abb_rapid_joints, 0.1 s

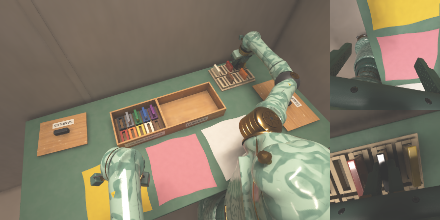R joints 120 132 -96 69 103 -95 31, 42 -808 49, 9 -22 -97, -91 -42 1, 12. L joints 133 4 -102 81 156 -105 105, 474 -32 256, 0 0 -100, 0 -100 0, 110. Torso joints 248. Base. Camera 356 78 870, 8 -54 -84, -99 -9 -4
T_ROB_R: MoveAbsJ [120.0,132.0,-96.0,68.8,103.4,-94.5,30.8], vmax, fine, tool0;
T_ROB_R: g_MoveTo 11.8;
T_ROB_L: MoveAbsJ [133.2,4.1,-102.0,80.7,155.8,-105.3,105.4], vmax, fine, tool0;
T_ROB_L: g_MoveTo 110.0;
Set_torso [247.9];
Set_base [0.0,0.0,0.0];

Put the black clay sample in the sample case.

T_ROB_R: MoveAbsJ [119.9,132.0,-95.9,68.8,103.4,-94.6,30.9], vmax, fine, tool0;
T_ROB_R: g_MoveTo 8.8;
